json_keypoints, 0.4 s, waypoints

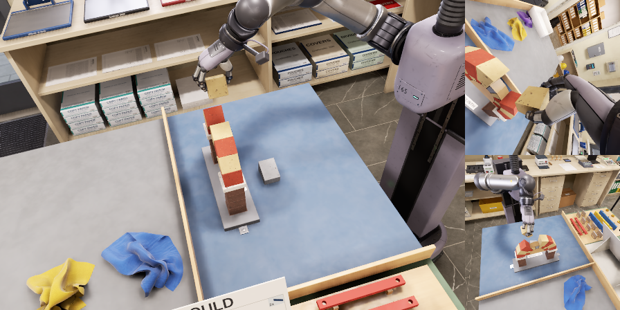R 612 -190 334, -7 -23 -97, 96 -27 -1, 43, tips 13 11 104, 20 67 105, 5 67 105, -8 36 47. Base. Camera 898 499 868, -27 -63 -73, -86 49 -10
{"arm": {"points": [621.1, -162.9, 450.7, 582.2, -181.4, 334.4, 642.4, -198.4, 333.8], "thumb": [13.3, 11.4, 104.5], "index": [20.0, 66.7, 105.5], "middle": [5.1, 66.6, 105.4], "ring": [-8.2, 35.7, 47.0]}, "base": [0.0, 0.0, 0.000]}

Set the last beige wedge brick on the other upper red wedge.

{"arm": {"points": [645.4, -140.8, 385.0, 611.4, -173.7, 272.1, 657.5, -186.8, 272.2], "thumb": [14.4, 33.8, 100.2], "index": [19.1, 55.8, 104.1], "middle": [5.4, 55.7, 102.9], "ring": [-8.2, 35.7, 46.9]}, "base": [0.0, 0.1, 0.000]}
